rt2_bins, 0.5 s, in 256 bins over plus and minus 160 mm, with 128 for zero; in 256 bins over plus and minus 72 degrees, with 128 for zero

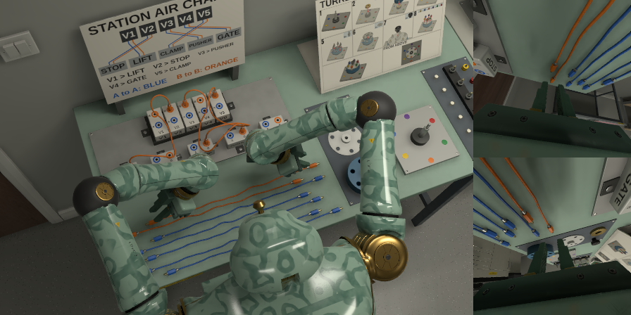R 421 -252 73, -6 -64 -77, 99 -11 1, 22. L 415 174 69, -6 64 -76, -100 -9 0, 19. Base. Camera -51 175 1461, 36 -17 -92, -36 -93 3

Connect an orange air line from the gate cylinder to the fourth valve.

0 122 114 110 118 130 136 205 125 127 112 138 130 121 212 128 128 128
